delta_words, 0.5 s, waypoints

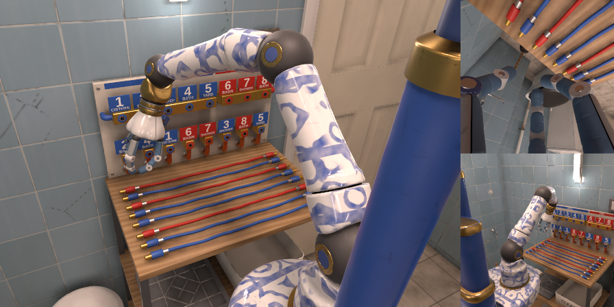R -214 534 748, -27 94 -22, 63 0 -77, 29, tips 0 -40 147, 12 7 147, -12 7 147. Base. Camera 675, 2 54 84, 100 -4 0

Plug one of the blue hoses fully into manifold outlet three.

R left 10 down 74 away 33 tipaway 4 tipleft 2 close 1t500500500i500500500m500500500 B500500500
